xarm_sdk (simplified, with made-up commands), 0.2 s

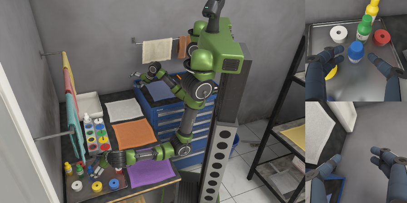R 538 -338 231, 91 -19 -37, 37 -8 93, 60, tips 0 -39 146, 12 38 147, -12 38 147. L 596 394 70, 68 18 -71, 26 -97 0, 49, tips 0 33 145, 12 -33 146, -12 -33 146. Base. Camera 134 1126 1104, 14 -81 -58, -99 -17 0
right.set_servo_cartesian([537.8, -338.3, 231.2, 112.0, -0.3, 77.8])
right.set_gripper_position(406)
right.move_thumb(0.0, -39.4, 145.5)
right.move_index(11.5, 38.0, 146.9)
right.move_middle(-11.5, 38.0, 146.9)
left.set_servo_cartesian([596.3, 393.8, 70.1, -180.0, -45.0, 15.0])
left.set_gripper_position(331)
left.move_thumb(0.0, 33.1, 145.3)
left.move_index(11.5, -33.2, 146.3)
left.move_middle(-11.5, -33.0, 146.5)
base.move(0.0, 0.0, 0.0)

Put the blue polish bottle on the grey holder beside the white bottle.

right.set_servo_cartesian([537.7, -338.3, 231.3, 112.0, -0.3, 77.8])
right.set_gripper_position(402)
right.move_thumb(0.0, -39.2, 146.3)
right.move_index(11.5, 37.6, 146.8)
right.move_middle(-11.5, 37.6, 146.8)
left.set_servo_cartesian([603.4, 396.2, 60.9, -180.0, -45.0, 15.3])
left.set_gripper_position(329)
left.move_thumb(0.0, 33.9, 145.2)
left.move_index(11.5, -32.3, 146.3)
left.move_middle(-11.5, -32.2, 146.4)
base.move(0.1, 0.0, 0.0)
